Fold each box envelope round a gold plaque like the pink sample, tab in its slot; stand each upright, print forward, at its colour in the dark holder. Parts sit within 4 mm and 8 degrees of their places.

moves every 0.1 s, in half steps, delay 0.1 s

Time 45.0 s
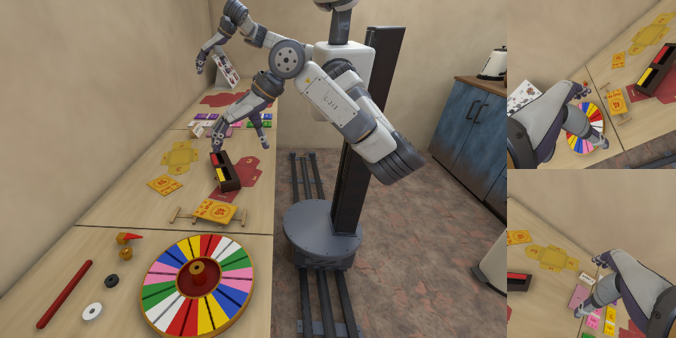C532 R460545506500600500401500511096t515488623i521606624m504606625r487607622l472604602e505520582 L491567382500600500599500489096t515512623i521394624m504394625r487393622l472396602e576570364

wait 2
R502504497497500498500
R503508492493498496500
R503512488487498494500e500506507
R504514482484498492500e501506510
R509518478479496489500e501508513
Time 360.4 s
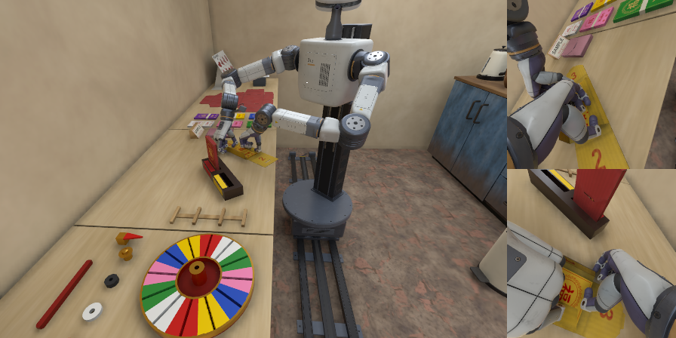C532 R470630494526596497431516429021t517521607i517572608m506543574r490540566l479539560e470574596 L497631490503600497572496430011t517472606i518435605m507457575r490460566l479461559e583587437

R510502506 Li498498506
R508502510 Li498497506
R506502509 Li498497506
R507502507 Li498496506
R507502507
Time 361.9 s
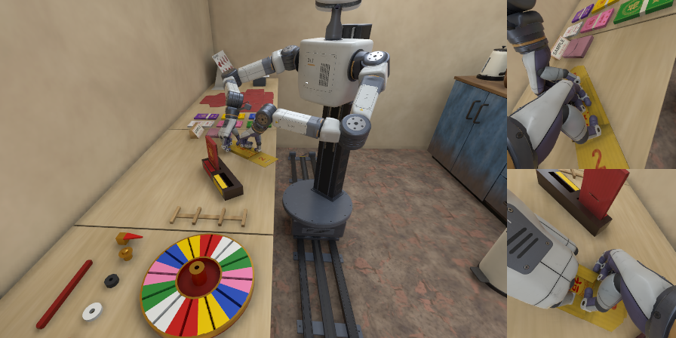C532 R475629496525597496431515429022t517521607i516573608m506543574r490540566l479539560e470574599 L497630490502600498572497430011t517472606i518435607m507457575r490460566l479461559e584587436

hold
Li498493503
Ri500497499
Li498493502
Ri500498499
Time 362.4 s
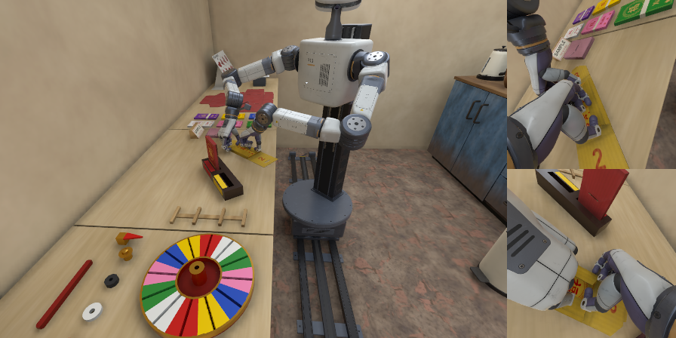C532 R474629496525597496431515429020t517521607i517569608m506543574r490540566l479539560e470574599 L497630490501600498572498430012t517472607i517433610m507457575r490460566l479461559e584587436

Ri500499499 Li499494501
L498508499
Ri500500499 Li499495501
Ri500500499
Ri500500499 L500508500i499496501
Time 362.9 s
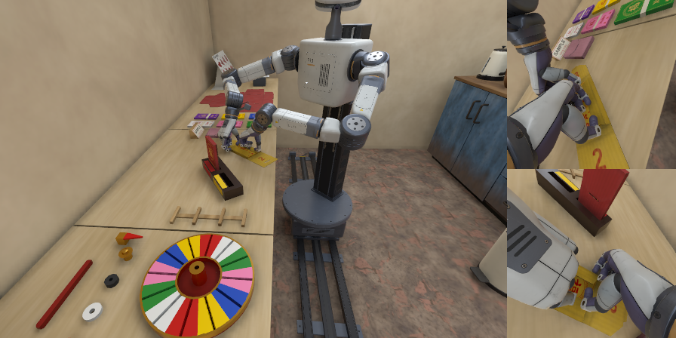C532 R475629496525597496431515429021t517521607i517571607m506543574r490540566l479539560e470574599 L496630490502600498572497430013t517472607i517432609m507457575r490460566l479461559e584587436

R502504501i500500499 L504520498496500495500i499497501
R502506501 L505534496494500491500
R501502503501500498500i500499500 L508536495i499498502
R501498503 Li499498504
R502496501
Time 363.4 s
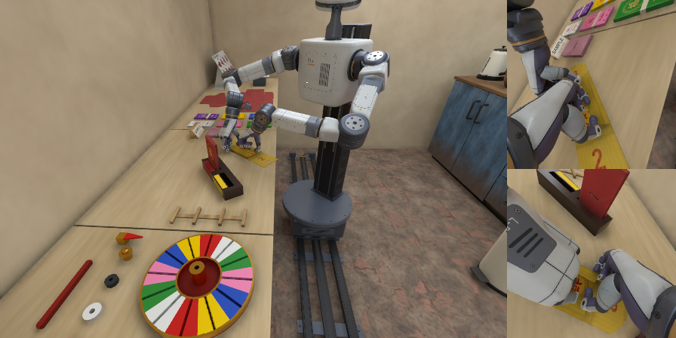C532 R475629497526597496431516429022t517521607i517573607m506543574r490540566l479539560e470574599 L496631490503600497572496430013t517472606i517432605m507456575r490460566l479461559e583587437

R503494502i500498500 Li499499505
R507496504499500502500i500497500 Li499499506
R509498508498500503500 Li499500506
R513502510498500503500
R515506510496500502500i501493498 Li499499506
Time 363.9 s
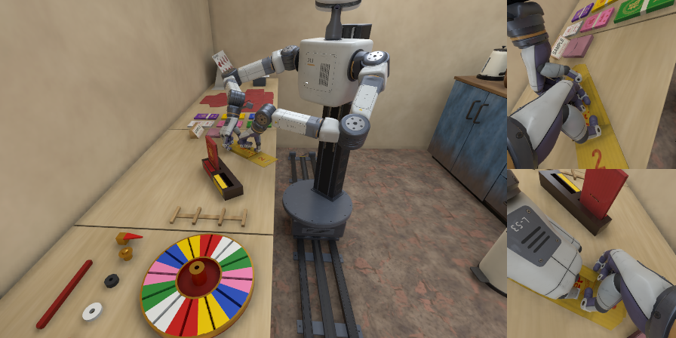C532 R477628498524597495431513429024t517521607i516577609m506543574r490540566l479539560e470574601 L496631490503600497572496430012t517472606i518434606m507457575r490460566l479461559e583587437

R514508508
R512510507i502489497 Li498498507
R511512505i502488497
R510516504i502487496 Li498496507
R508518503i502486496 Li498494507
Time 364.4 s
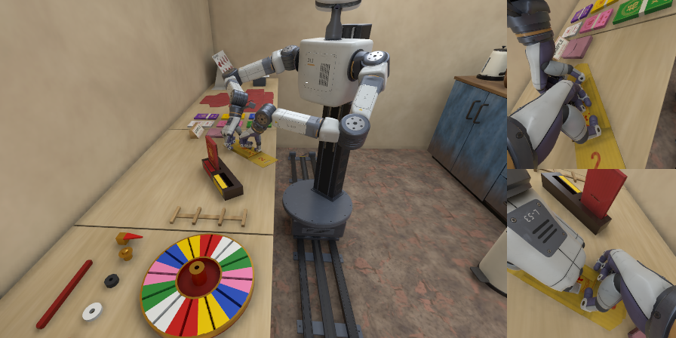C532 R478629499523597493430511429024t517521607i516577608m506543574r490540566l479539560e471574603 L497631491503600497571496430010t517472607i518437607m507457575r490460566l479461559e583587437

R508518503 Li498493507
R508516503504498498500i502486497
Ri502485497 Li497492508
Li497491508
Ri502485498 Li497490508
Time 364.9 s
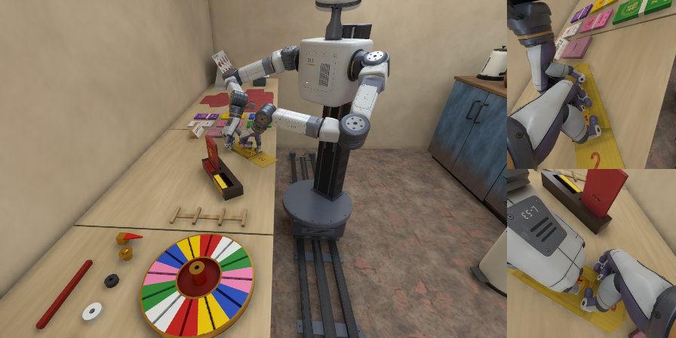C532 R478629499522597493431511429023t517521607i516575607m506543574r490540566l479539560e471575602 L497631491503600497571496430010t517472607i518437607m507457575r490460566l479461559e583587437

Li497489507
R510512504i502485498
R506508501i502485497 Li497488507
R503504499502504497500 Li497488507
R500500496503516495500i502485496 Li497488507
R500494496505520496500 Li496487507
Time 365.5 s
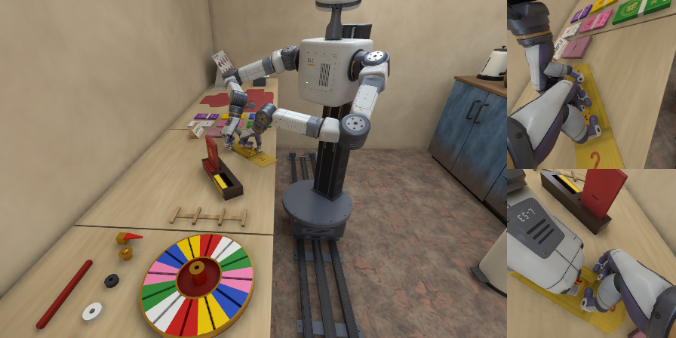C532 R477629499523597493430511430022t517521607i516573609m506543574r490540566l479539560e471574602 L497631491503600497571496430011t517472607i518436607m507456575r490460566l479461559e583587437

R499490497505512496500i502489496
R497490498502504497500i500503500
R497498501i498510503 Li497488507
R504504505i498511503
R507508507499500502500
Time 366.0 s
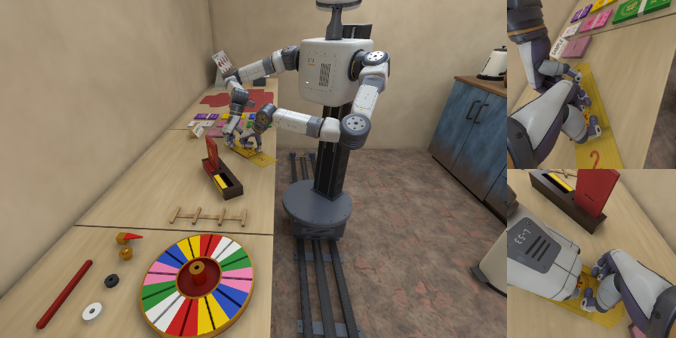C532 R479626499525597493424515436018t517521607i518566607m506543574r490540566l479539560e470574601 L497631491503600497571496430011t517472607i518435607m507456575r490460566l479461559e583587437

R510510506i499505501
R507512507498500503500
R506514506i500502500
R504516505 Li496487507
R501516503500500500500 L501530491
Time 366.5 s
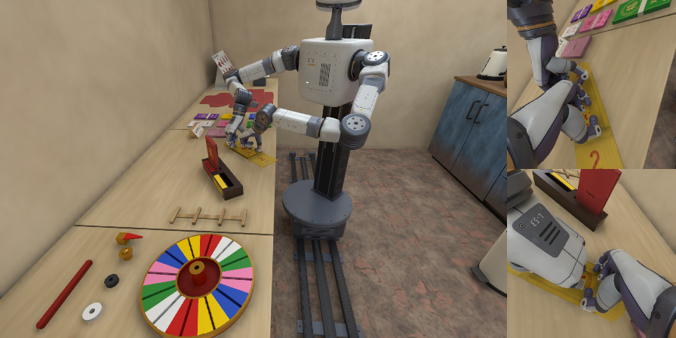C532 R481628501523597492424512436022t517521607i516573608m506543574r490540566l479539560e471576603 L497631491503600497571496430012t517472607i518435607m507456575r490460566l479461559e583587437

R498516499i500499500 L501524491
R497514498 L500516493494498494500
L500506493i497488507
L497498493
L496494495i497490505
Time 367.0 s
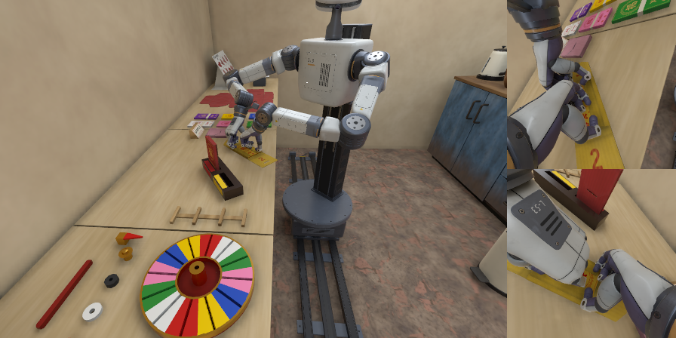C532 R481629501522597491424511436021t517521607i517572607m506543574r490540566l479539560e471576603 L498630490504600496571494430013t517472607i517432609m507456575r490460566l479461559e583586436

L496494495500502500500i498493503
L493496493507510507500i499497501
Ri499502502 L489500488511510509500i500502499
L486504484509502508500i500505497
Ri499502503 L485506486506496506500i501507496
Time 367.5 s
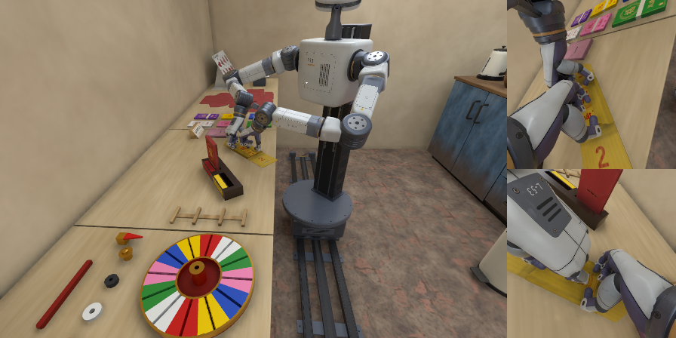C532 R481629501522597491424511436021t517521607i517571606m506543574r490540566l479539560e471576603 L496628488500600500568500427017t517473607i515425613m507456575r490460566l479461559e585587436

Li501507496
Li501506497
Ri499503503
hold
L498502499
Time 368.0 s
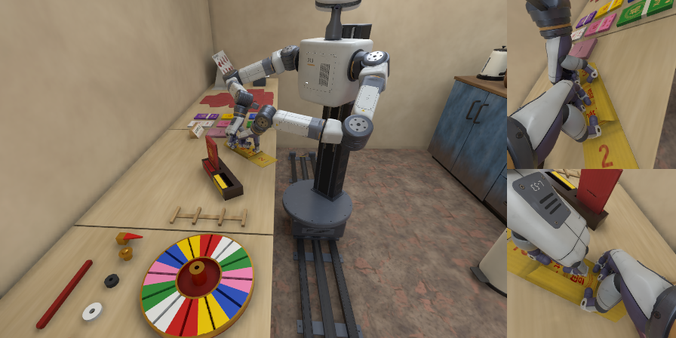C532 R481629501522597491424511436021t517521607i517571607m506543574r490540566l479539560e471576603 L495629487498600502570502428012t517472607i517433608m507456575r490460566l479461559e585587436

Ri499504503 L498508499507504507500
L497512501513506513500
Ri499504502 L500518500514504511500
L500520500508502505500
Ri499504502 L498518499503504502500
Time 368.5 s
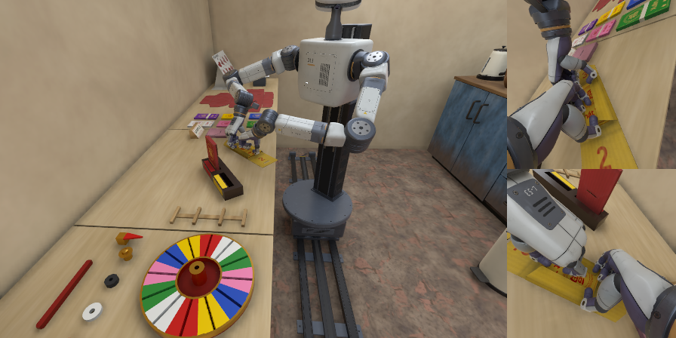C532 R481629501521597491424511436021t517521607i517571608m506543574r490540566l479539560e471576603 L494631487492599508567512427012t517472606i517434608m507456575r490460566l479461559e588591436

Ri499504502 L500520500500510500500t500500499
L499520502499518497500t500500501
L501520503499528497500
Rt500500499 L502518504501534498500
L503518502503536499500t500502503
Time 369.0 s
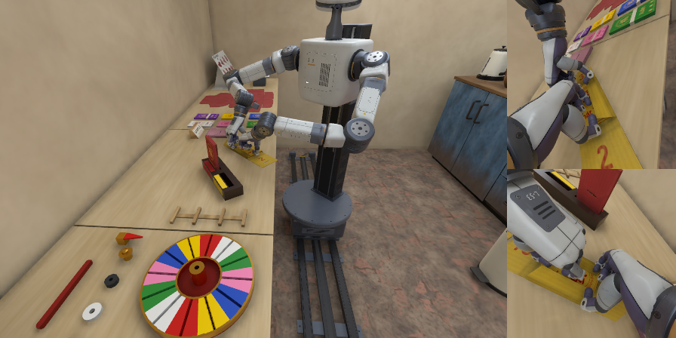C532 R481629501521597491424511436021t517521607i517572608m506543574r490540566l479539560e471576603 L495631488493599510556512418010t518470603i517434608m507456575r490460566l479461559e586591438

L503518502501532498500t500503504
L503518502501528498500i500500499
Rt500500501 L503518502501526498500t499504505
L503518502501522498500t499504505i500501499
R500514500498502503500 Lt498505506
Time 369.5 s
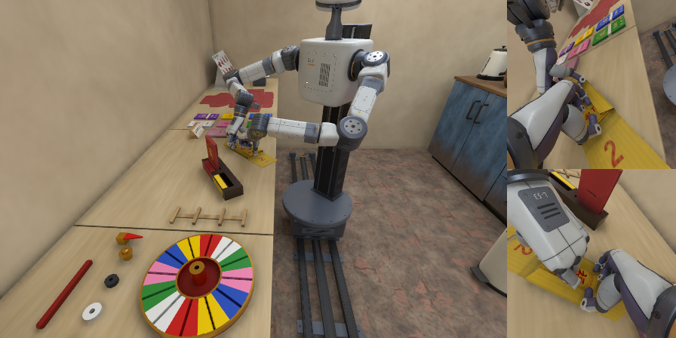C532 R481629501521597491424511436021t517521606i517572608m506543574r490540566l479539560e471576603 L496631488495599512534513407010t518470604i517433607m507456575r490460566l479461559e581590440

R500516500492502509500 L502518501501506498500i500501500
R500518500490502513500e506510513 Lt499506506
R500518500489500514500e506510513 L500520500
R498516499491500511500 Lt500507505e502502501
L498522499501500498500t500507505
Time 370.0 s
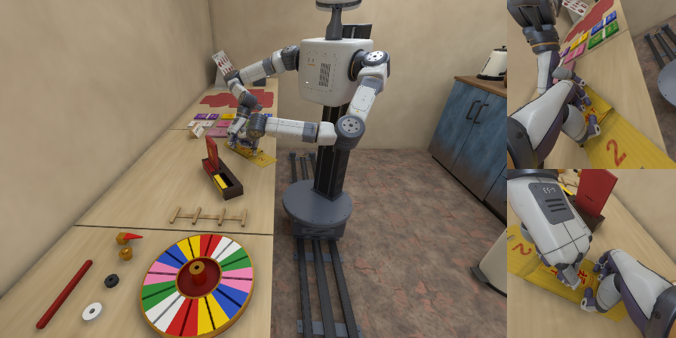C532 R481630501511598482423497437021t517522606i516573608m506543574r490540566l479539560e473578606 L496631489496599512531513406010t517471606i517434607m507456575r490460566l479461559e580589440

L498520496501488498500
R497516498500500500500 L496518495503474499500
Ri500501500 L496512495503466499500
L496504495501464498500
R497514501505502496500t499499502 L496496495498466496500t501506504
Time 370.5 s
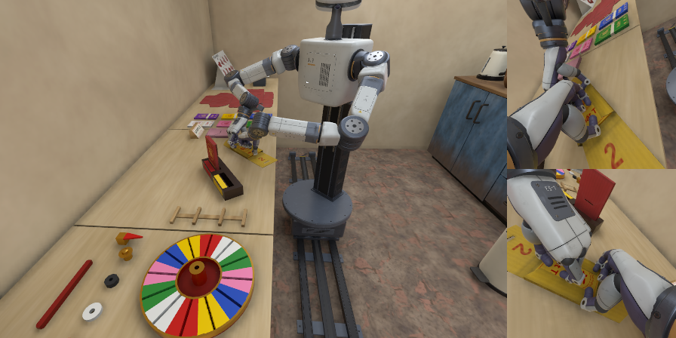C532 R481630501510598481423495437021t517522605i516574609m506543574r490540566l479539560e473578606 L495630489493599511546513412012t516472607i517434607m507456575r490460566l479461559e585590438

R497514501508502491500i500501500 L496490495496472495500
R498512499510500487500i500499500 L496490495498482496500t501504501
R498510499510500487500 Lt500498497
Lt500496496
Lt500495496
